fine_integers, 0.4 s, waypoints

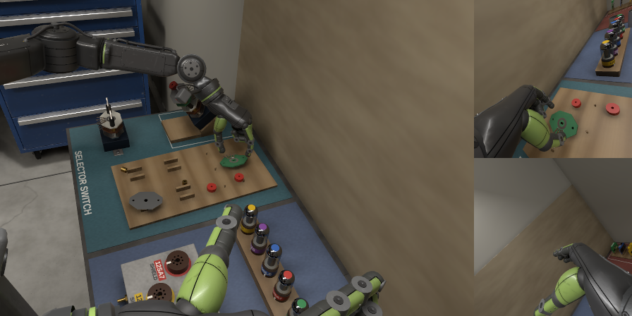R 448 -293 436, 82 55 -14, 57 -82 6, 96, tips 15 -12 123, 21 106 124, 4 106 125, -13 107 122, -28 104 102. L 633 209 49, 2 -24 -97, -77 61 -17, 33, tips 15 -13 124, 15 -80 125, 6 -44 74, -10 -40 66, -22 -39 60. Base. Camera 328 -418 684, 32 65 -69, 92 -37 9
44842,-29310,43595,-20248,-6821,-17948,9600,1493,-1203,12306,2111,10564,12424,394,10632,12533,-1255,10667,12163,-2815,10435,10223,63253,20869,4919,13023,-27434,3455,3348,1502,-1340,12431,1511,-8004,12519,608,-4373,7416,-984,-4015,6618,-2150,-3911,5977,0,0,0

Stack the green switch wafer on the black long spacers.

44802,-29268,43623,-20245,-6832,-17959,9600,1492,-1200,12307,2112,10562,12425,393,10631,12533,-1256,10666,12164,-2816,10434,10224,63243,20891,2826,13014,-27433,3575,3384,1512,-1309,12429,1515,-8041,12519,608,-4370,7353,-985,-4017,6629,-2119,-3921,5913,1,6,0
